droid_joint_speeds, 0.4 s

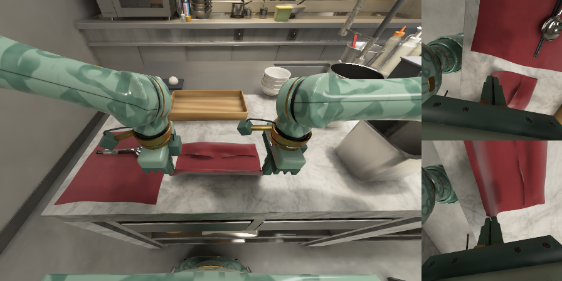R joints 107 44 -94 133 129 -105 32, 349 -150 77, -1 1 -100, 100 -2 -1, 2. L joints 123 32 -111 129 127 -85 25, 350 111 79, 0 0 -100, 100 -1 0, 2. Torso joints 314. Base. Head 0 49. Camera 153 0 417, 66 0 -75, 0 -100 0

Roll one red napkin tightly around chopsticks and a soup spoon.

[0.13, -0.08, 0.06, -0.47, 0.26, -0.17, -0.30, 1.00, 0.08, -0.04, 0.08, -0.49, 0.35, -0.24, -0.36, 1.00, 0.000, 0.000, 0.000, 0.000, 0.00, 0.00]
